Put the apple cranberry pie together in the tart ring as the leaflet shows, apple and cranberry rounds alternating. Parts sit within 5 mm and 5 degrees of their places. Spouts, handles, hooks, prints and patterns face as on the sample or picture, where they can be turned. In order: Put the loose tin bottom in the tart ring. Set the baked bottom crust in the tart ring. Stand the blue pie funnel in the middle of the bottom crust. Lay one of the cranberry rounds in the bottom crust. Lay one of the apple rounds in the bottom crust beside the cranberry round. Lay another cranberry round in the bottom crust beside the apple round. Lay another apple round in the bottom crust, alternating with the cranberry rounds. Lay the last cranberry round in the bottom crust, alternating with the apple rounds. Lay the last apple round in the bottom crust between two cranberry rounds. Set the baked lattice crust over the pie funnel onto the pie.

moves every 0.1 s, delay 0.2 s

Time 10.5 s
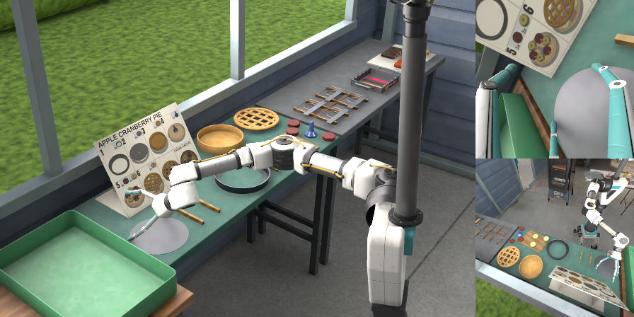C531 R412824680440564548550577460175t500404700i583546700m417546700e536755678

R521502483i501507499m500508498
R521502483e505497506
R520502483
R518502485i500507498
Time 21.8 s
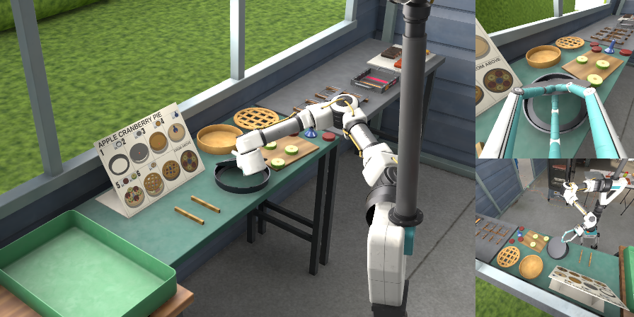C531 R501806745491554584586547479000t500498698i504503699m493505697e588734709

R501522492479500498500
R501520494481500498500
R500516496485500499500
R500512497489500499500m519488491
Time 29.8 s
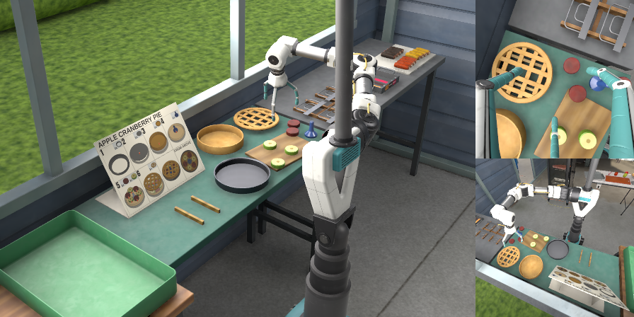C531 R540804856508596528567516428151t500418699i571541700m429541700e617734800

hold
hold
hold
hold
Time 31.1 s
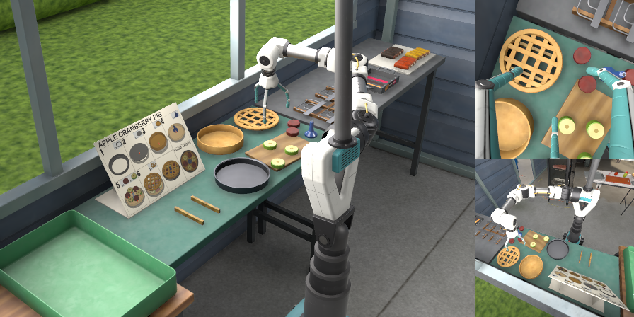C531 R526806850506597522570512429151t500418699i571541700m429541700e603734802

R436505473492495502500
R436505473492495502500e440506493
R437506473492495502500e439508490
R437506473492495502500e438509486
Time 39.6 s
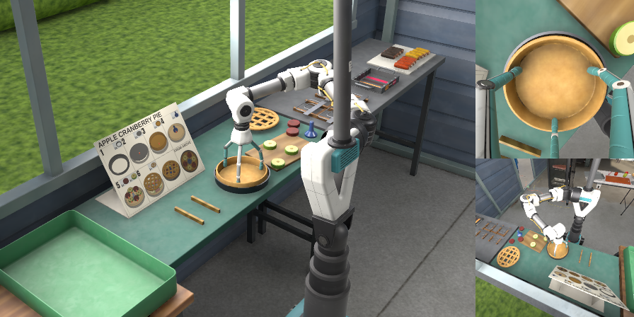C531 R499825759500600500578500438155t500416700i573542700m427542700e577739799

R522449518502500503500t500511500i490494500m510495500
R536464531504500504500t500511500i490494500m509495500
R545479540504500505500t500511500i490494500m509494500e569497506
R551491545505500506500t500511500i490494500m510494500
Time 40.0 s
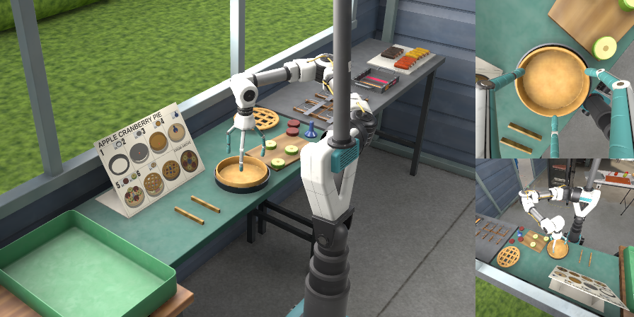C531 R505809764497600502578503438135t500426700i564537700m436537700e587733801

R552497547505500506500t500511500i490494500m509494500
R553499547506500506500t500511500i490494500m510495500
R553499548506500506500t500511500i490494500m510494500
R553499548506500506500t500511500i490494500m510494500
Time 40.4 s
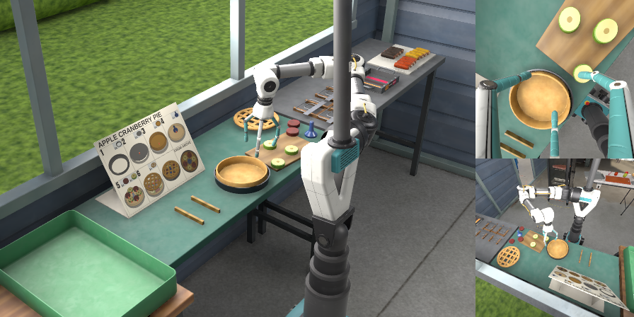C531 R521807780490599507578512439108t500440700i552530700m447530700e613736801

R553499547506500506500t500511500i490494500m510494500
R553499547506500506500t500512500i490494500m510494500
R553499547506501506500t500512500i490494500m510494500
R553499548506501506500t500512500i489494500m511494500
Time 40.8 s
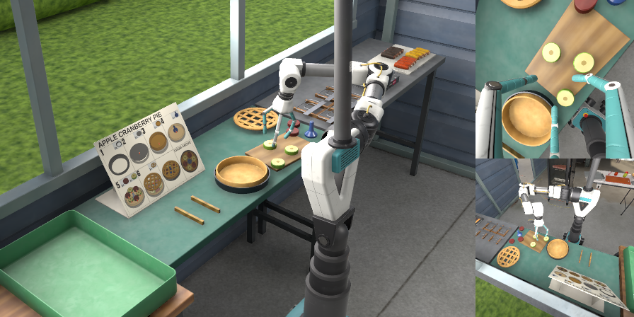C531 R538807797482598513577522440078t500455700i539523700m460523700e639743795

R553499548506501506500t500501500i499499500m502499500
R553499548506500506500t500507498i492496498m508496498
R553499548506500507500t500504500i497498500m503498500
R553499547506500507500t500504499i495497499m505497499
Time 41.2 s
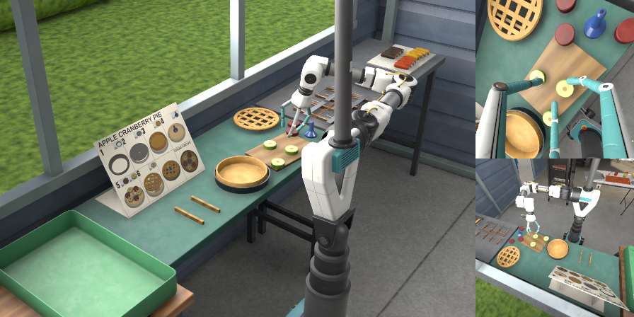C531 R555807814475595519574531441060t500463700i532518699m468518699e659750783

R553499547506500507500t500499501i501501501m499500501
R552499546506500506500t500503500i497498500m504498500
R550500545506500506500t500509499i490494498m511494498
R541502537505501505500t500501500i499499500m501500500
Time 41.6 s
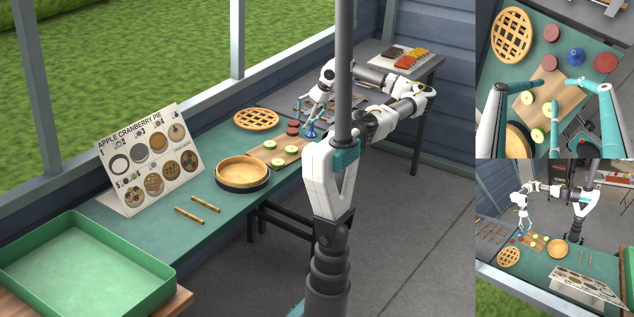C531 R571807830468591525572541443052t500468699i528516699m472516699e672754770

R530504527i503502501
R517504515502500502500
R508502506
R503500501501500500500
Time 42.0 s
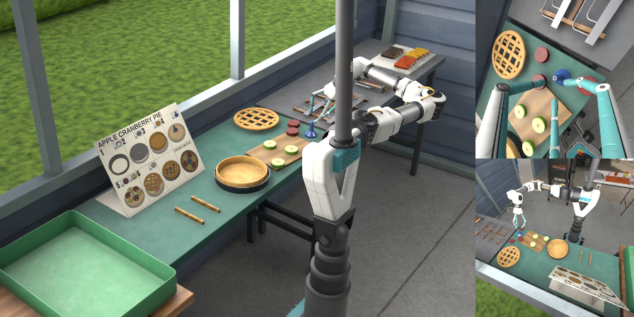C531 R583808842463589529569546445049t500469699i527515700m474515699e677755764

hold
Re498520500
R499498498
R499499498
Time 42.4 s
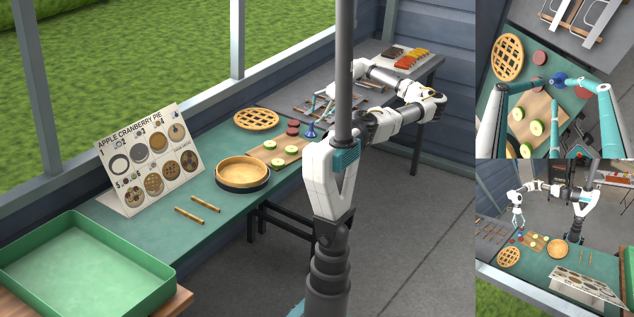C531 R584809842463588529569547445050t500469699i527516700m473516699e678755764

R497503500
R494509502
R491516505
R490522506
R490523507
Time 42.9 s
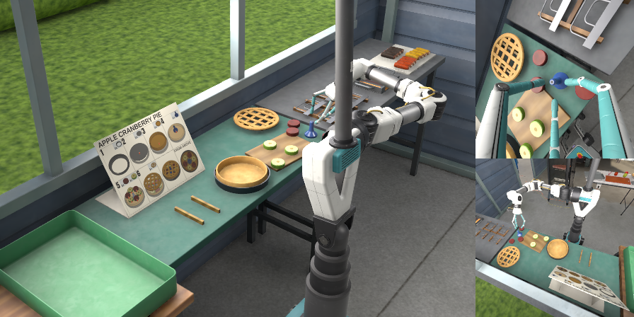C531 R582811843463588529569547445050t500469699i527516700m473516699e677754765

R491521506
R492516504
R495511503
R497506501
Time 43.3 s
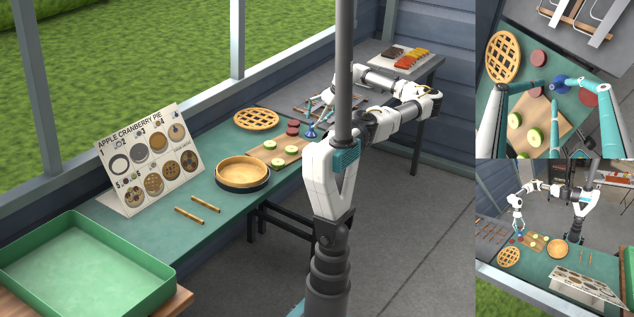C531 R579818846464588529569547445050t500469699i527516700m473516699e674754768

hold
hold
Rt500504500i496498500m503498500
Rt500509500i491495500m508495500
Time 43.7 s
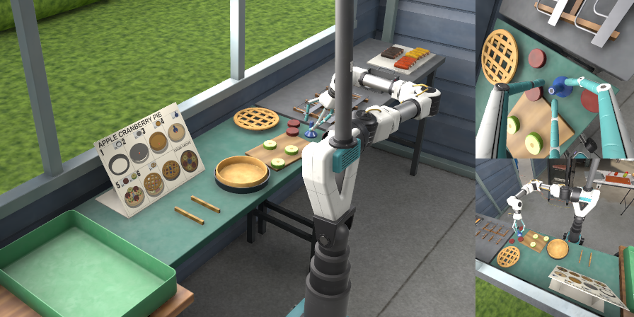C531 R578821847464588529569547445050t500469699i527516700m473516699e674753769

Rt500512500i489494500m510494500
Rt500512500i489494500m510494500
Rt500512500i490494500m510494500
Rt500503499i496497498m504498499
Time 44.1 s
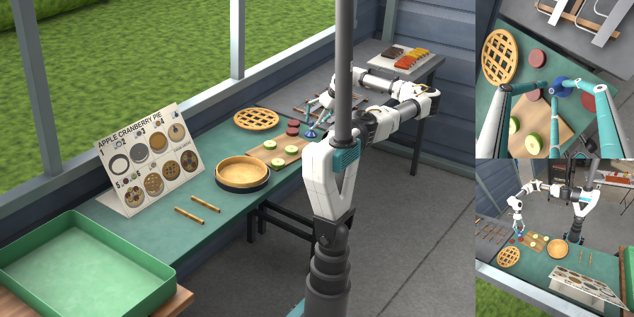C531 R578821847464588529569547445029t500479699i518511700m482511699e674753769

Rt500505498i492495496m507496497
Rt500508496i487492494m512493495
hold
Rt500505498i491495497m508496497
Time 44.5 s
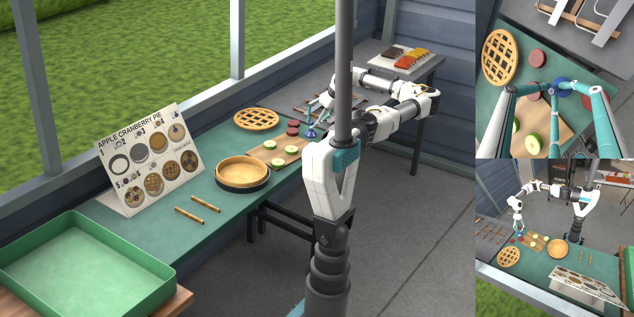C531 R578821847464588529569547445017t500485699i513508699m487508699e674753769

Ri492496498m507497498
hold
hold
hold
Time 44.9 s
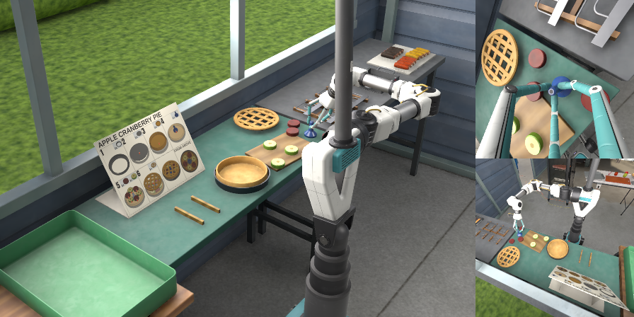C531 R578821847464588529569547445017t500486698i513507699m487507699e674753769

hold
R499498498
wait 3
R500491498
R500481498
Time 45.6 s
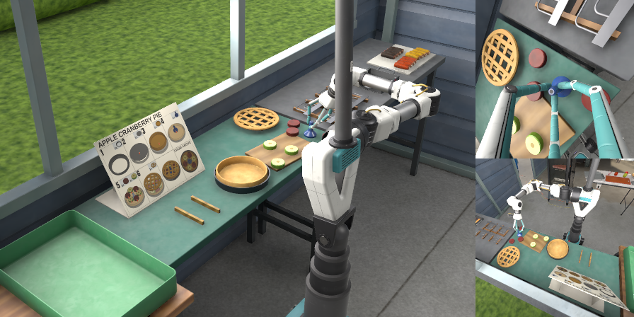C531 R578821846464588529569547445017t500486698i513507699m487507699e674753769

R499464497e501504500
R496451494
R486451482500499501500t500504499i491496496m508495496
R473460468500497500500t500505499i489495496m510494496
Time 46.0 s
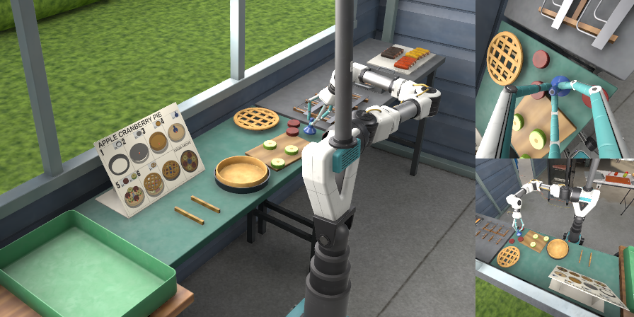C531 R577812846463588529569547445017t500486698i513507699m487508699e674754769

R462475456500496500500t500506498i488494495m511494495
R456487449500496500500t500507498m512494496
R454495446500496500500
R453497445500495500500i488494495e485497517
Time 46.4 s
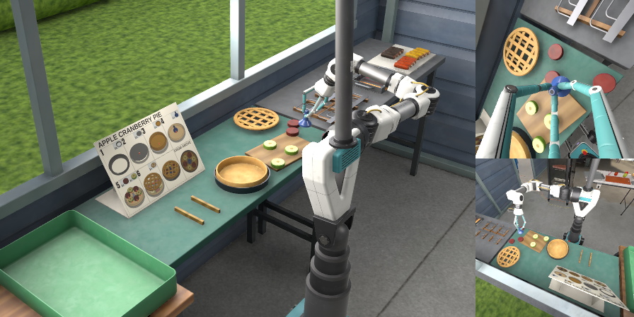C531 R567802834462588528571547448016t500486698i512507699m487507698e671752771

R453498445500495500500e482497519
R453498446500495500500
R453498446500495500500
R453498445500495500500
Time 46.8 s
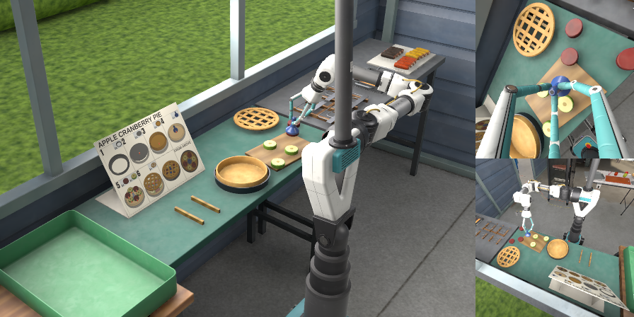C531 R551802816461588527574547451016t500487698i512507699m487507699e665751778

R453499445499495501500
R453499445499495501500
R453498445499495501500
R452498446500495500500e445486530
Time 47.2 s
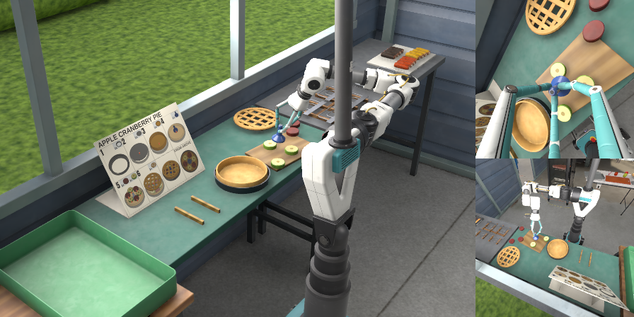C531 R536802799459588524576547455016t500487698i512507699m487507699e653748787

R452498445500495500500e440484528
R453498446500495500500e435482524
R453498445500495501500
R454499446500495501500
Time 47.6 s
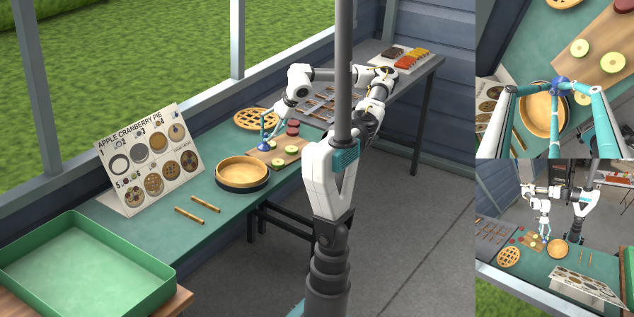C531 R520802781458588522578547460016t500487698i512507699m487507699e632742797

R455502448500495501500i488494496m513494495
R459506452500496500500
R470510464500497500500e450496503
R482513477
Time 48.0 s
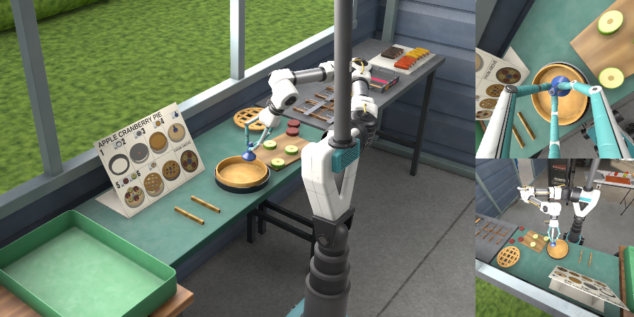C531 R505803764457588520580548464016t500487698i512507699m487507698e607738802

R493510489
R498505495
hold
hold
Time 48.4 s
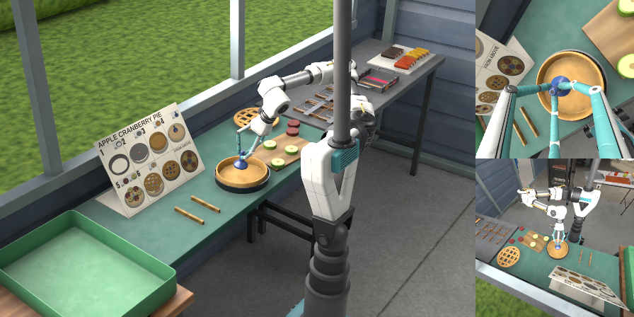C531 R500807758457588519581548465016t500487698i513508699m487507698e598738802

hold
hold
hold
hold
R501499499
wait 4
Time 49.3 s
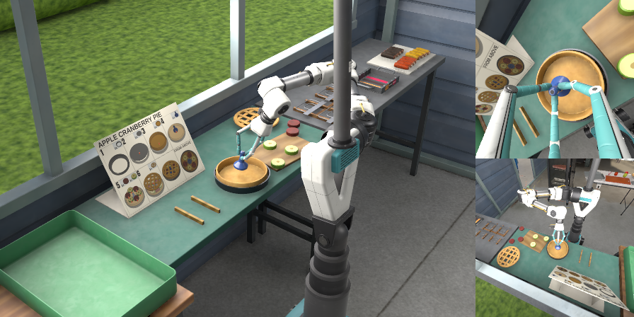C531 R500807758456588519581548465016t500487698i513508699m487507698e598738802

R499501499500500498500
R499504499499500497500
R498511500497500494500
R497517500496500492500
R497521500496500493500
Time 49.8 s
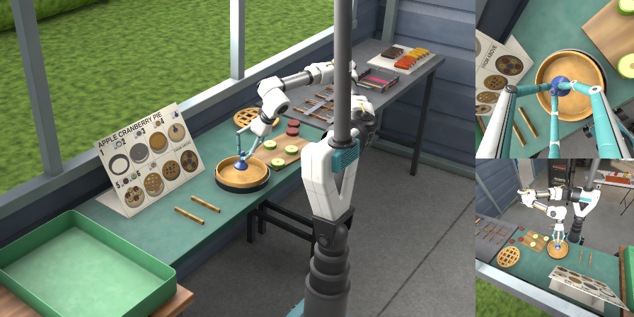C531 R500808758458589518582546465016t500487698i513508699m487507698e597739802

R498523500498500495500
R500519499
R501514499
hold
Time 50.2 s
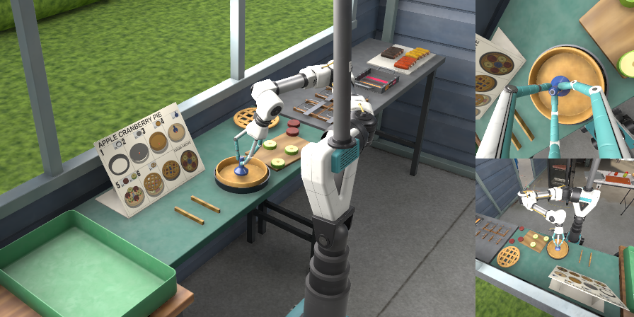C531 R500816759465593515585538463016t500487698i513508699m487507698e594742802

R500503498t500504499i490496496m510496496
Rt500501500i497498499m503499499
Rt500499500i501500500m499500500
Rt500499500i501501500m499501500
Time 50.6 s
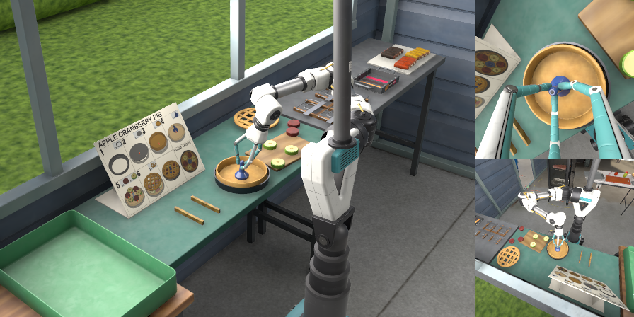C531 R500819759466593515585538463016t500486698i513508699m487508698e593743803

Rt500498500i501501500m498501500
Rt500498500i502501500m498501500
Rt500494500i505503500m495503500
Rt500488500i510506500m490506500
Rt500487501i511506500m490506501
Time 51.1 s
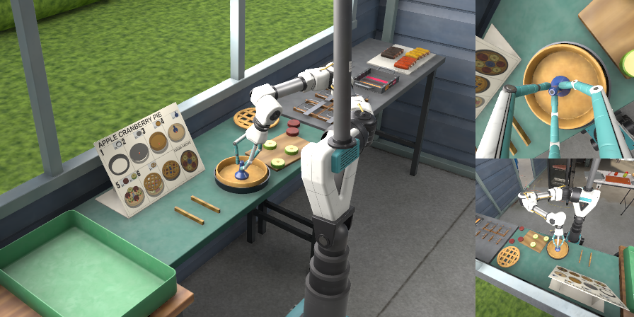C531 R500819759466593515585538463022t500483698i515509699m484509699e593743803

hold
Rt500496501m497502501
hold
Rt500499500
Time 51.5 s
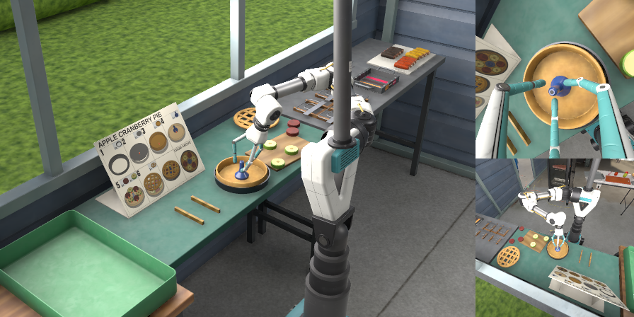C531 R500819759466593515585538463048t500470699i527515699m474515699e593743803

hold
Rm499500500
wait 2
R502492498
R505483497t500497500i503502500m498502500
R509471498500499500500t500492500i507505500m493505500e514487499
R513465502501498499500t500488500i511507500m489507500e519485499
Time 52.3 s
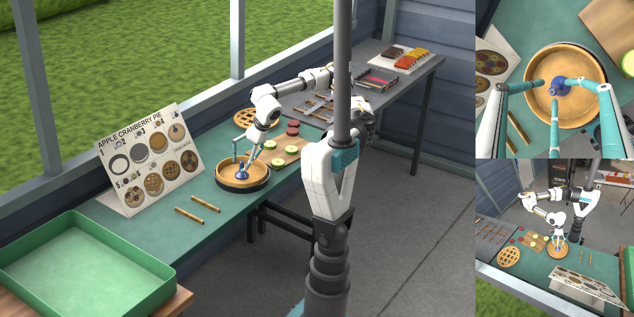C531 R500817759465593515585538463051t500468699i527516699m472516700e594742802

R519470518502493497500t500490500m491505500e535491499
R525479537504488495500e550498498
R529489554505483493500e559504496
R531495562505481492500
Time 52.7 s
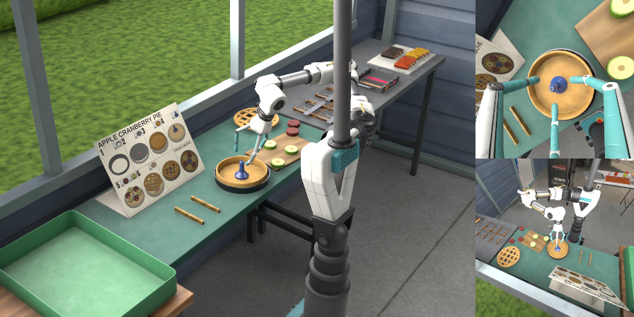C531 R506808764467593515588536469075t500456699i538522699m462522700e603738802

R531498565506480492500
R531499565506480492500
R531499564506480492500
R530498564507480492500
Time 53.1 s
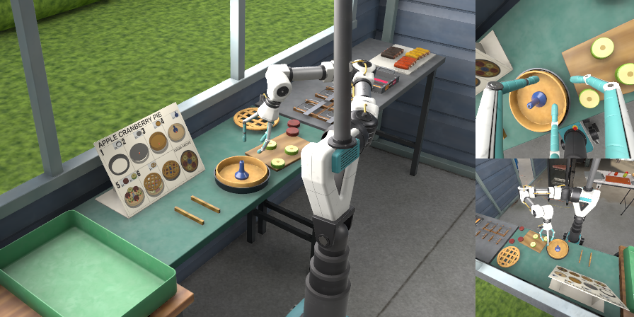C531 R516807785472595513595529492076t500456699i538522699m462522700e621741800

R530498564507479492500
R530498565507479492500
R531498565507480492500
R531499565507480492500e518500494
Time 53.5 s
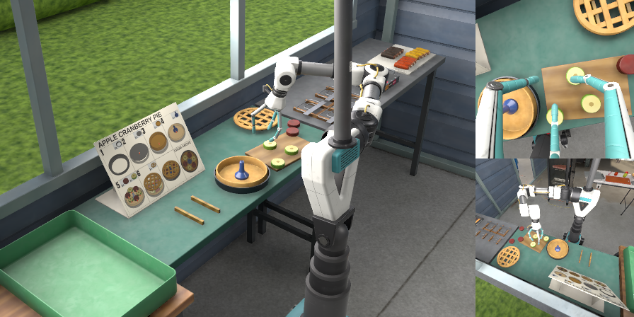C531 R526807807477596514597521516076t500456699i538522699m462522700e631744798

R531499564507480492500
R530498564507480492500
R531498564507480492500
R531499564507480492500
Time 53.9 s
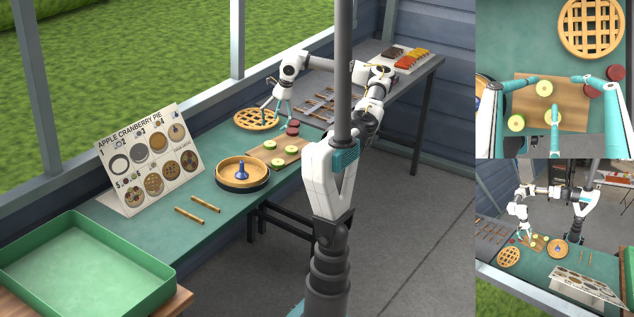C531 R536807829482597516592510539076t500456699i538522699m462522700e636744796

R531499564507480492500
R531498564506480492500
R530498564506479492500
R530501562507480492500
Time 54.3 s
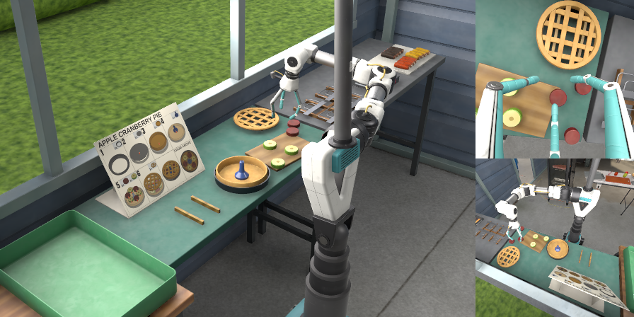C531 R547807851486597519581500559076t500456699i538522699m462522700e636744796

R527513555506482493500
R523525545506486494500
R514529528504490496500e493504503
R507527514
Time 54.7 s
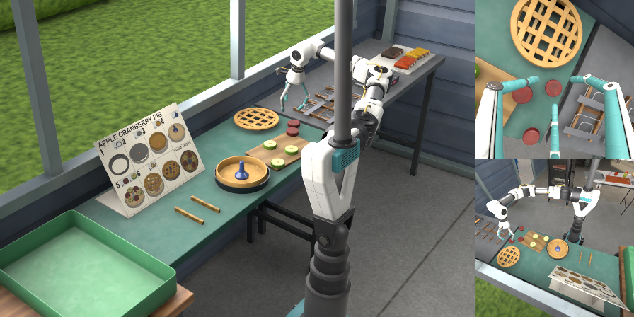C531 R556810871490597522566490574076t500456699i538522699m462522700e632745797

R502515504
R501507500
hold
hold
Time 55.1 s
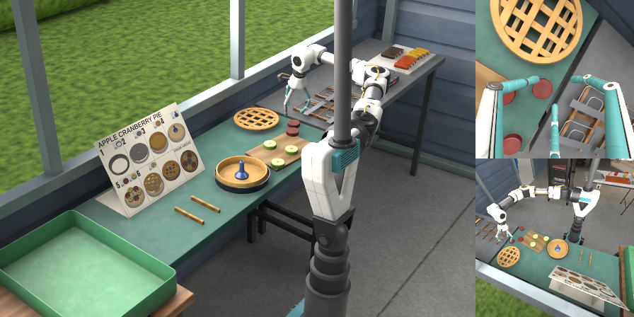C531 R558818875491597524562487577076t500456699i538522699m462522700e632746798

hold
hold
hold
R500498498
R500497497
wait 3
